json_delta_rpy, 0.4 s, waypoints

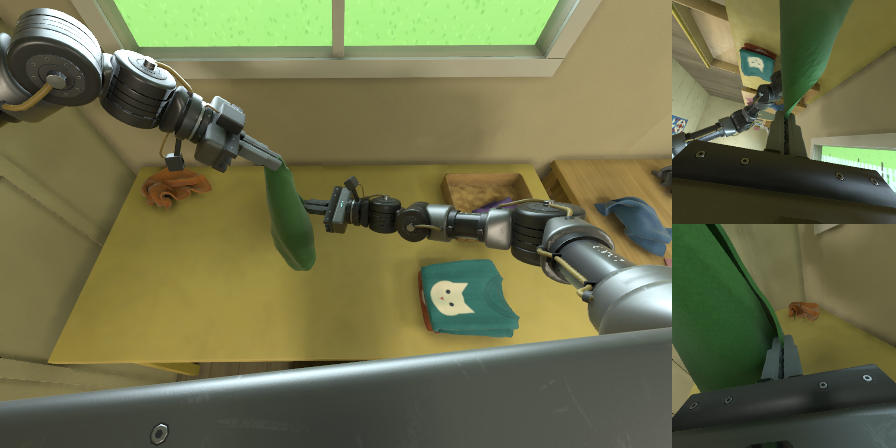R 562 33 1011, 34 93 -16, 94 -34 1, 3. L 499 68 1235, -1 -74 -68, 100 0 -2, 3. Base. Head -6 57. Camera 119 -7 1604, 54 -5 -84, -10 -100 0

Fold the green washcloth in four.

{"right": {"position": {"x": 10.5, "y": -33.1, "z": 9.5}, "rotation": {"roll": -9.3, "pitch": 2.6, "yaw": 7.7}, "grip": 0.00}, "left": {"position": {"x": -7.2, "y": 8.0, "z": -10.1}, "rotation": {"roll": 2.4, "pitch": -8.1, "yaw": -9.6}, "grip": 0.02}, "head": {"pan": 0.1, "tilt": -0.1}}
